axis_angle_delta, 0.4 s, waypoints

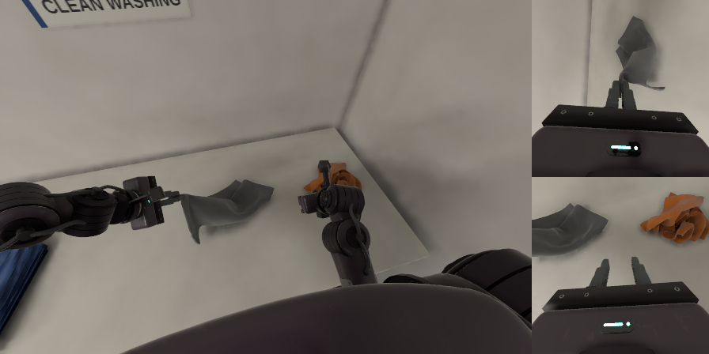R 413 -236 1008, 55 0 -84, 0 -100 0, 40. L 474 146 1089, 53 -42 -74, -82 -1 -58, 6. Base. Head -15 52. Camera 126 -18 1554, 59 -16 -79, -26 -97 0

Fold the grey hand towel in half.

right position: 0.0 0.0 3.6; rotation: 0.65 0.75 -0.05 0.1
left position: 0.0 0.1 3.7; gripper: 0.7
base: 0.0 0.0 0.0
head: 0.1 0.1
